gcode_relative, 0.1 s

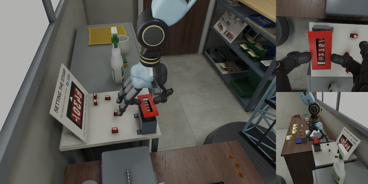R 711 -167 106, 3 -1 -100, 96 -27 3, 43, tips 0 -37 159, 30 98 175, 0 30 160, -30 96 176. Camera 931 253 598, -30 -67 -68, -91 41 -1

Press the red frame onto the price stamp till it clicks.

G91 G1 X0.4 Y-0.7 Z-2.3 A0.3 B0.7 C-2.0 S28.1
